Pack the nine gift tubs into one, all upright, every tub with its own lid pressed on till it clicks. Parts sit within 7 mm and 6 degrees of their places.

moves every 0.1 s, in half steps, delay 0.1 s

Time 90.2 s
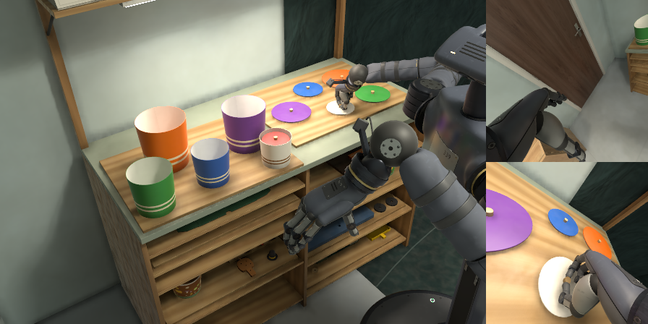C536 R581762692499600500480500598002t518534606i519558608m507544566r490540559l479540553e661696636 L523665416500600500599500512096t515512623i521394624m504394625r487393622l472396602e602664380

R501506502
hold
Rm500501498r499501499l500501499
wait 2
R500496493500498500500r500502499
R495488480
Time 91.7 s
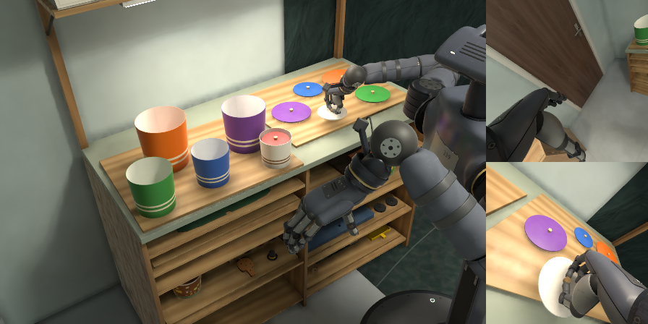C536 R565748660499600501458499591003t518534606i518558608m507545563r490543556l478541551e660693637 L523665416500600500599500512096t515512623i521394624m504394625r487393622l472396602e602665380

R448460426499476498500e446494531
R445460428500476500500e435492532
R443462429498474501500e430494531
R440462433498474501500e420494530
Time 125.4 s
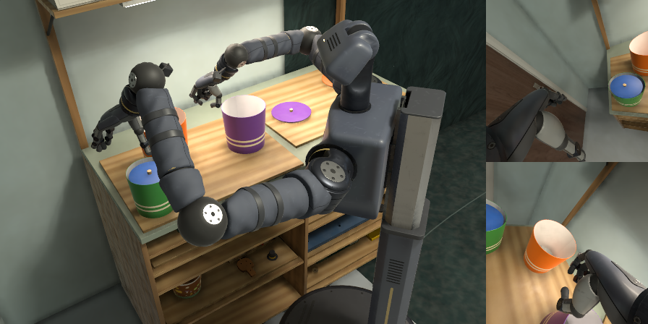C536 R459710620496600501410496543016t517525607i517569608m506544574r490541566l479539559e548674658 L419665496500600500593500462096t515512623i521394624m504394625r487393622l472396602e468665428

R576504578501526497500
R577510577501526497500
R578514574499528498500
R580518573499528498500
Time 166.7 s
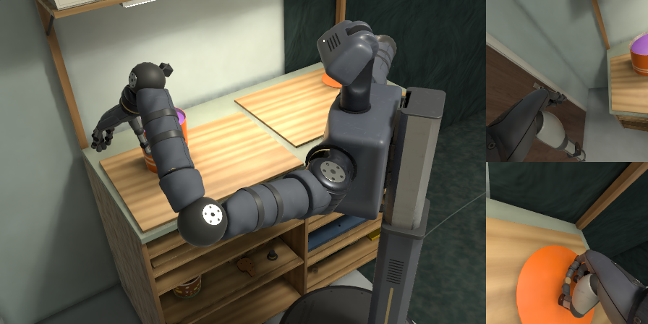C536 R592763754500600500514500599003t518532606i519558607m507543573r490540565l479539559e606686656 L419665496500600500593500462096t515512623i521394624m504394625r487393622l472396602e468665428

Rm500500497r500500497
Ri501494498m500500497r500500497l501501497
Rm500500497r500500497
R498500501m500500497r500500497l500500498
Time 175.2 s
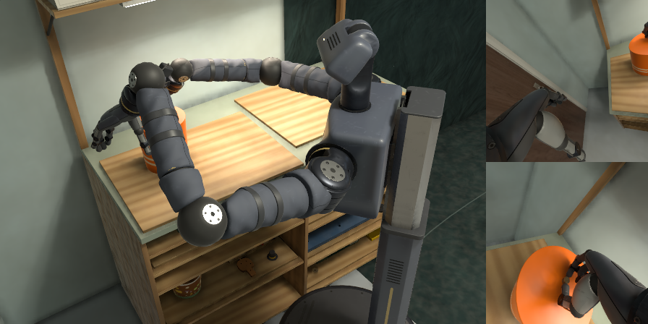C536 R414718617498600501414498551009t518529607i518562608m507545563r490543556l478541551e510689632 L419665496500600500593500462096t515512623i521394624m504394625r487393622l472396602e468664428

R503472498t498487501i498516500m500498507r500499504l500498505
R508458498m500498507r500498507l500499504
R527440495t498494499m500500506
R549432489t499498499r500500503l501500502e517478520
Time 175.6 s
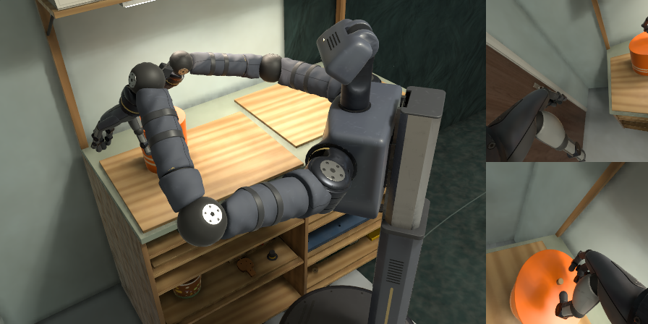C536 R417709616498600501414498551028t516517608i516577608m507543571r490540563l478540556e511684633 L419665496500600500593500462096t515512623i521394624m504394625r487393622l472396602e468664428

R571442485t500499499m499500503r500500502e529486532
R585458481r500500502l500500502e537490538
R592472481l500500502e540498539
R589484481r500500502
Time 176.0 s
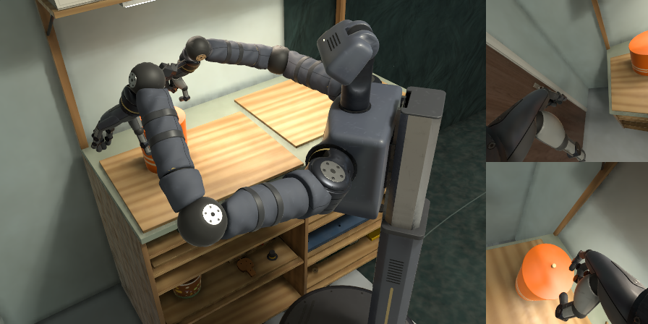C536 R434699612497600502414497551029t516516607i516577608m506543574r490541565l478540558e519682641 L419665496500600500593500462096t515512623i521394624m504394625r487393622l472396602e468665428

R572494484
R551498488l500500501
R526502493
hold
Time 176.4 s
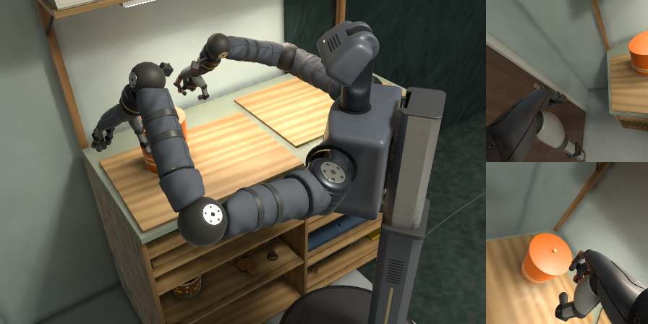C536 R446698609497600502414497551029t516516607i516577608m506543574r490541566l478540559e524683645 L419665496500600500593500462096t515512623i521394624m504394625r487393622l472396602e468665428

Rl501499500
R500500500
hold
hold
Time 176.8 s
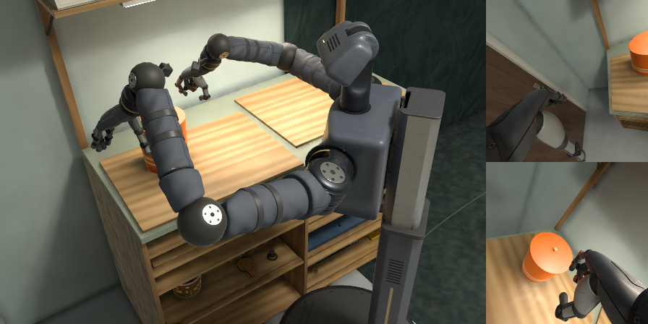C536 R446698609498600501414498551029t516516607i516577608m506543574r490541566l479539559e524683645 L419665496500600500593500462096t515512623i521394624m504394625r487393622l472396602e468665428

hold
hold
hold
hold
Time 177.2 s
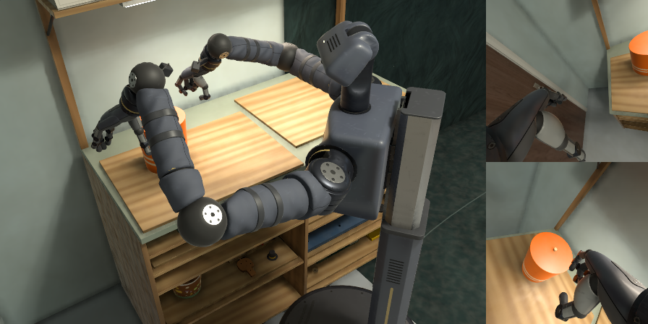C536 R446698609498600501414498551029t516516607i516577608m506543574r490541566l479539559e524683645 L419665496500600500593500462096t515512623i521394624m504394625r487393622l472396602e468665428

hold
hold
hold
hold
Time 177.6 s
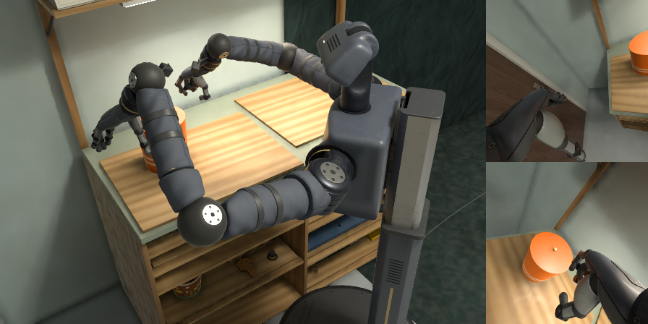C536 R446698609498600501414498551029t516516607i516577608m506543574r490541566l479539559e524683645 L419665496500600500593500462096t515512623i521394624m504394625r487393622l472396602e468665428

done
